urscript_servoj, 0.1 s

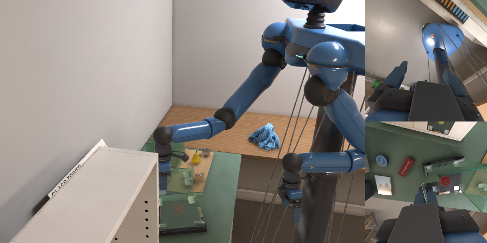R joints -30 47 51 0 -98 28, 611 86 244, 0 0 -100, 2 -100 0, 11. L joints 1 -50 143 0 -100 -1, 118 216 177, -12 0 -99, 0 -100 0, 94. Torso joints 845. Base. Camera 708 1297 1060, -13 -91 -40, -99 13 2
servoj([-0.5170, 0.8224, 0.8892, 0.0001, -1.7131, 0.4933]) # right
rq_move(226) # right
servoj([0.0139, -0.8765, 2.5019, 0.0003, -1.7432, -0.0092]) # left
rq_move(0) # left
set_torso([0.845])
set_base([0.000, 0.000, 0.0000])

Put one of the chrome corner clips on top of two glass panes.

servoj([-0.5169, 0.8211, 0.8777, 0.0000, -1.6978, 0.4914]) # right
rq_move(255) # right
servoj([0.0167, -0.8763, 2.5016, 0.0002, -1.7432, -0.0120]) # left
set_base([0.000, 0.000, 0.0001])
